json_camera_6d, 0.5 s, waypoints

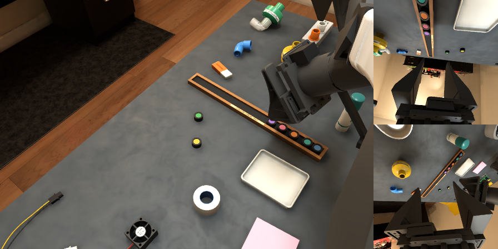R 285 -203 591, -23 82 52, 14 55 -82, 75. L 176 -27 551, -41 7 91, -76 53 -38, 50. Camera 531, -5 -63 -78
{"right": {"position": [0.285, -0.203, 0.591], "rotation": [0.961, 0.118, 0.248, 0.144, 0.554, -0.820], "gripper": 0.075}, "left": {"position": [0.176, -0.027, 0.551], "rotation": [0.506, 0.846, 0.165, -0.761, 0.528, -0.377], "gripper": 0.050}}

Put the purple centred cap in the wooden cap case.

{"right": {"position": [0.285, -0.202, 0.591], "rotation": [0.962, 0.117, 0.248, 0.144, 0.553, -0.821], "gripper": 0.075}, "left": {"position": [0.170, -0.027, 0.542], "rotation": [0.360, 0.906, 0.223, -0.861, 0.415, -0.295], "gripper": 0.050}}
